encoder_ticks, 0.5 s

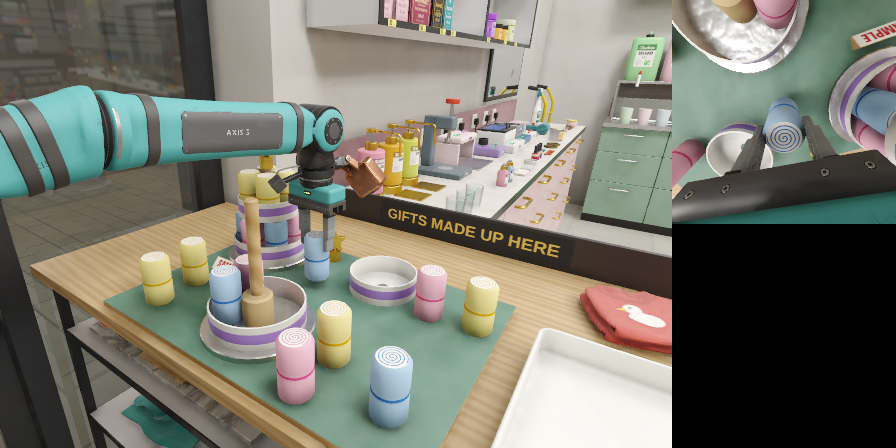R joints -14 15 80 0 85 0, 787 183 112, 0 0 -100, -25 97 0, 50. Camera 384 -461 446, 53 76 -36, 82 -57 1
1887,2216,2962,2047,3012,2043,50

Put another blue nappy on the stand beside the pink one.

1901,2126,2985,2047,3079,2231,46
